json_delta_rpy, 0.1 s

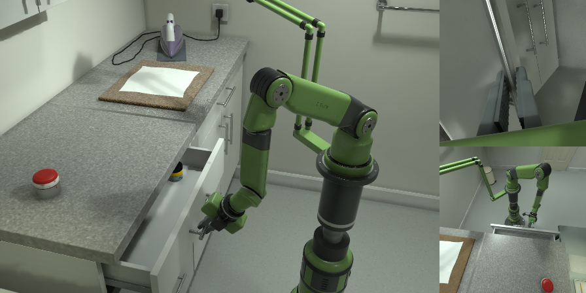R 398 -118 21, 31 -52 -79, -57 57 -60, 12. Camera 784 638 844, -42 -73 -54, -87 50 0

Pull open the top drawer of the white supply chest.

{"arm": {"position": {"x": -15.3, "y": 15.2, "z": -0.3}, "rotation": {"roll": 1.1, "pitch": 1.1, "yaw": 0.0}, "grip": 0.00}}
